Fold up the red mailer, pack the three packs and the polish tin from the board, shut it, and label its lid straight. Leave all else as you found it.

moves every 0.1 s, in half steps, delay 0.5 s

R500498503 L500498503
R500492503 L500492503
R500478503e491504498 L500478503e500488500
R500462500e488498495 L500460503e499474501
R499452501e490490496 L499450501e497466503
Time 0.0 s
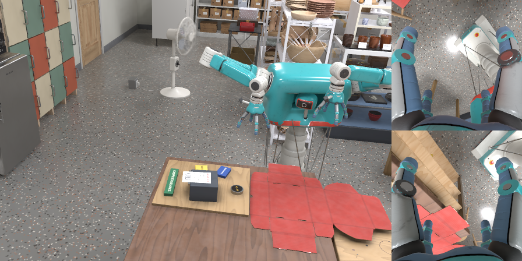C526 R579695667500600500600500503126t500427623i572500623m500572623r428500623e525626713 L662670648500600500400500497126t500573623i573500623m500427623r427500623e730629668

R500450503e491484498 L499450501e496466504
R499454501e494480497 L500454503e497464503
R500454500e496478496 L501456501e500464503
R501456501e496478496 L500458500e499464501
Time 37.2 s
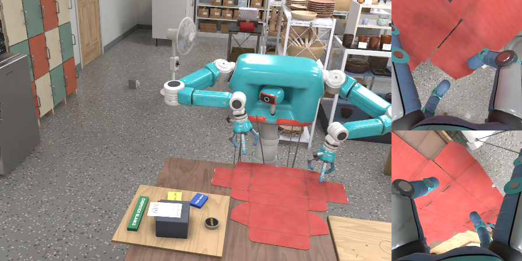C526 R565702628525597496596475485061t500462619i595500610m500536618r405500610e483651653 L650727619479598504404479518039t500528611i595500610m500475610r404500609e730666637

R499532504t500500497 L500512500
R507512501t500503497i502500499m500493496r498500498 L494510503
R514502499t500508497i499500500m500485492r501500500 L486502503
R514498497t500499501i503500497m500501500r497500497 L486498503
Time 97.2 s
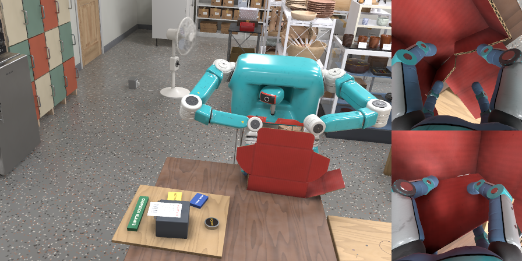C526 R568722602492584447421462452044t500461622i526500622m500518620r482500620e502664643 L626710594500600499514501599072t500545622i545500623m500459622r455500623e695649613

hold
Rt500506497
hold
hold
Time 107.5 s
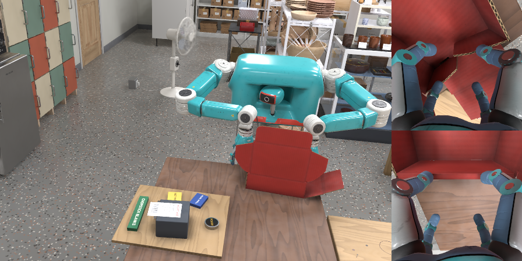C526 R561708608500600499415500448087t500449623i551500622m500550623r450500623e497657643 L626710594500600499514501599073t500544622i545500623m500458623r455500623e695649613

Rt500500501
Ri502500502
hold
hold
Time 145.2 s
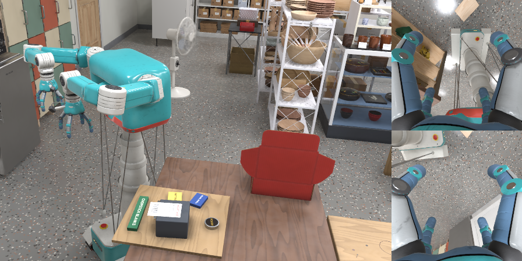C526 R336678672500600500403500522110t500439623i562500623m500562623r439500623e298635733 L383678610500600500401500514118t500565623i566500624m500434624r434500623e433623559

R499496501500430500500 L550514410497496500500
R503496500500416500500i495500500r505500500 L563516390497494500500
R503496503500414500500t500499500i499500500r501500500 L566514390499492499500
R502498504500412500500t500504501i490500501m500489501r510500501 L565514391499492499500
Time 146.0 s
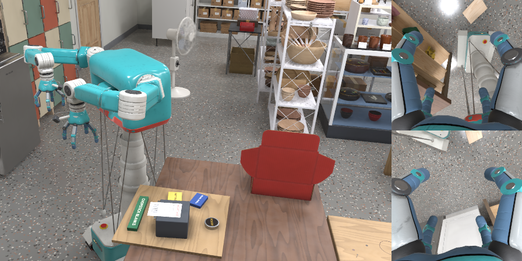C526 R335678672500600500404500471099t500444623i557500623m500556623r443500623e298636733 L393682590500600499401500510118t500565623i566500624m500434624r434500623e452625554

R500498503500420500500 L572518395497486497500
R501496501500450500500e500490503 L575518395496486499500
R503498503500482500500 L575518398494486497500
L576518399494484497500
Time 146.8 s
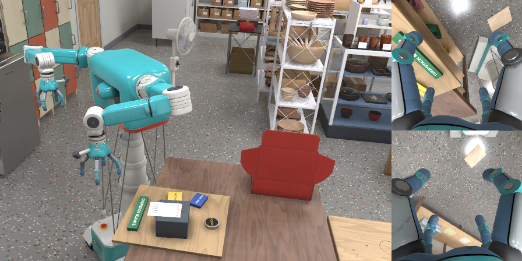C526 R336678672500600500486500401097t500445623i555500623m500555623r445500624e298636733 L424690543504600497400504492118t500565623i566500624m500434624r434500623e490622560

L584526406486480506500
L584528409485480508500
L584530409482478511500
L584536412481476512500
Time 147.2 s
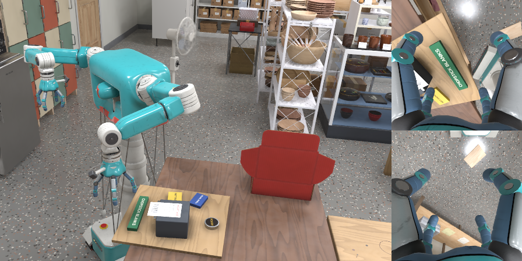C526 R336678672500600500486500401097t500445623i555500623m500555623r445500624e298636734 L442695520505600492402503479118t500565623i566500624m500434624r434500623e496622563

L584544417481476515500
L583554424481476518500
L578558433482476513500e481544482
L548536460488486508500
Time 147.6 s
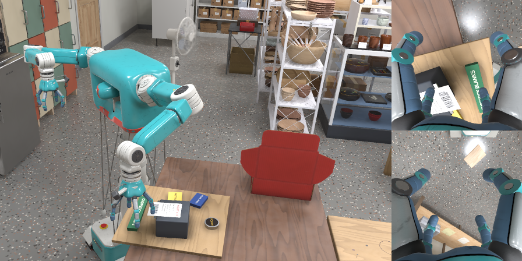C526 R336678672500600500486500401097t500445623i555500623m500555623r445500624e298636734 L460701499501598482407495464118t500565623i566500624m500434624r434500623e498624564

L515508487494496503500
hold
hold
hold
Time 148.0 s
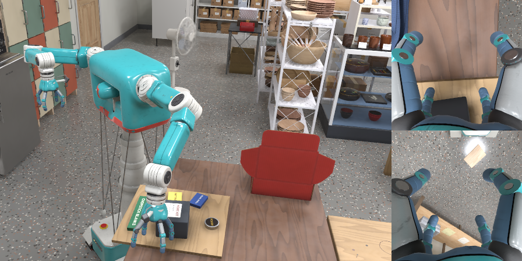C526 R336678672500600500486500401097t500445623i555500623m500555623r445500624e298636734 L478712481495595468417478449118t500565623i566500624m500434624r434500623e497630562

hold
L500520503
L502542504
L500542506
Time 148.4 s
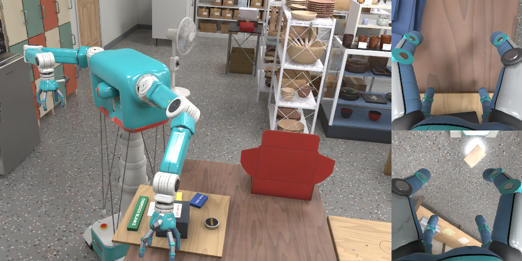C526 R336678672500600500486500401097t500445623i555500623m500555623r445500624e298636734 L482715477494593464419475447118t500565623i566500624m500434624r434500623e495634560

L502528510
L502514515
L505504521
L507502528
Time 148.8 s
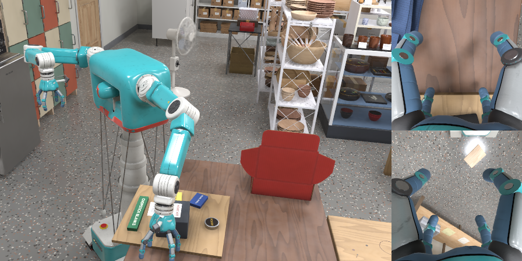C526 R336678672500600500486500401097t500445623i555500623m500555623r445500624e298636734 L482719478494593464419475447118t500565623i566500624m500434624r434500623e495635560

L507502534
L509504544503500500500m500499499r497500499
L511504559m500496498
R502496504 L516508574m500492497r490500497
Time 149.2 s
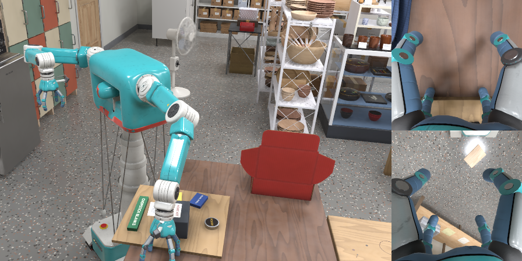C526 R336678672500600500486500401097t500445623i555500623m500555623r445500624e298636734 L482724480494593464419474447118t500565623i566500624m500435624r435500623e495638560

L519508583m500488497r487500497
L519508586m500486497r486500496
L519508588m500484496r484500495
L519508594m500483496r483500495
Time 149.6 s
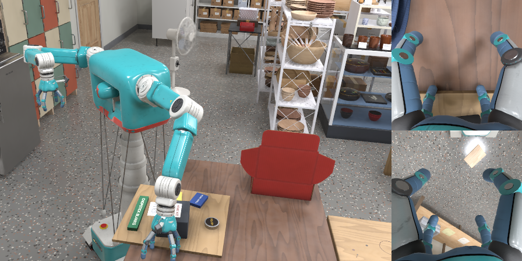C526 R335678672500600500486500401097t500445623i555500623m500555623r445500624e298636734 L483723484493592462420472447110t500565623i566500624m500442625r443500625e498633562

L521508595m500481494r481500494
L522508597m500479494r480500494
L521508595m500477493r478500493
L521508595m500476492r477500492
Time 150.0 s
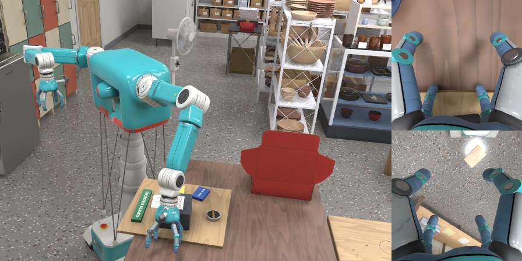C526 R335678672500600500486500401097t500445623i555500623m500555623r445500624e298636734 L485723496493592462420472448109t500565624i566500624m500443625r443500625e504625567

L521508593m500474491r476500491
L519508588m500472490r475500490
L518506584m500471489r473500490
L517506579m500469488r472500489
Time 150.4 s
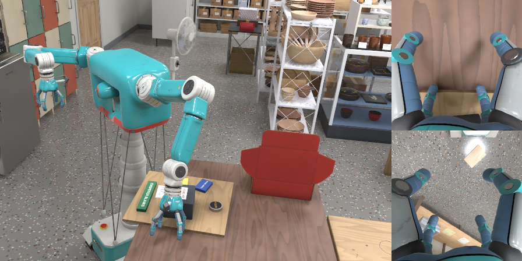C526 R335678672500600500486500401097t500445623i555500623m500555623r445500624e298636734 L487723511493592462419473448108t500565624i566500624m500444625r442500625e508618573

L516506572m500467487r471500489
L514506565m500466486r470500488
L514506556m500464485r469500487
L510506542m500463484r468500487
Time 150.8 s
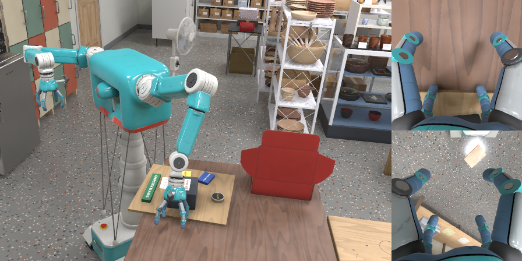C526 R335678672500600500486500401097t500445623i555500623m500555623r445500624e298636734 L490723525494592462419473448108t500565624i566500624m500444625r442500625e511612578

Lm500462483r467500486
Lm500462482r468500485
Lm500462480r468500484
Lm500461479
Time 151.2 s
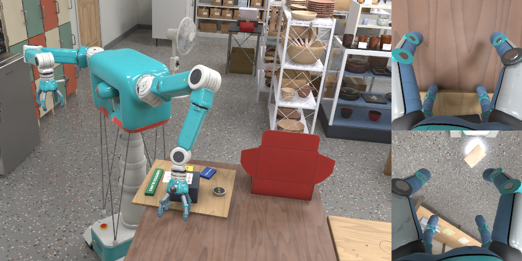C526 R335678672500600500486500401097t500445623i555500623m500555623r445500624e298636734 L491723535494592463419473448109t500565624i566500624m500443625r441500625e514610582

Lm500461478r468500483
Lm500460478r467500483
L509500519m500459478r467500483
L509488511m500459477r467500483
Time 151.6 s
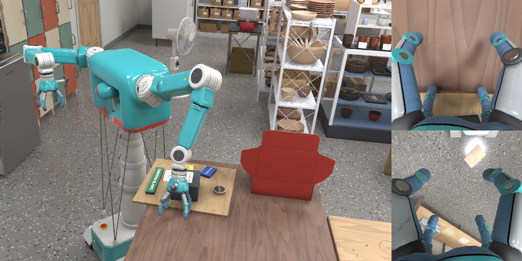C526 R335678672500600500486500401097t500445623i555500623m500555623r445500624e298636734 L491723536494593463419473448112t500565624i566500624m500440625r438500625e515609583

L509460505
L497432503504500498500t500495500i497500500m500488494r495500497e484448526
L448440515507504495500t500487499i489500499m500523508r524500508e484462515
L402466527512506490500t500489500m500531512r530500511
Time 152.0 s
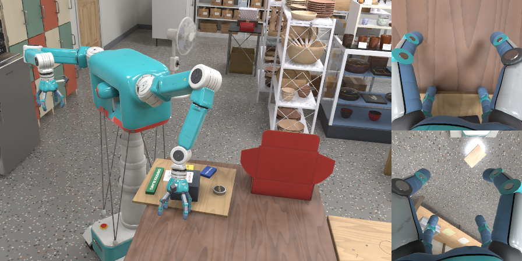C526 R335678672500600500486500401097t500445623i555500623m500555623r445500624e298636734 L491723536493593463419473448114t500565623i566500624m500438624r436500624e515610583

L384478537516506488500t500494500i490500500m500526508r525500507
L383480544519506488500t500501500i488500500m500519503r518500503
L386478547521506489500t500503500i488500500m500515501r514500501
L387478549522506491500t500512500i488500500m500513500r512500500
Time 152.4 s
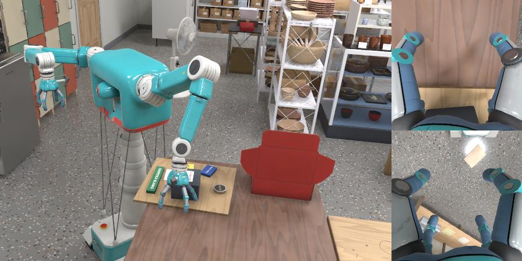C526 R336678673500600500486500401097t500445623i555500623m500555623r445500624e298636734 L490714537495593465419475447126t500562624i564500624m500411613r414500614e512603586

L388476554521508492500t500513500i488500500m500512500r511500500
L391474557520512494500i488500500m500512500r512500500
L393474560515518495500i488500500m500512500r512500500
L394472562513522498500i493500500m500512500r512500500
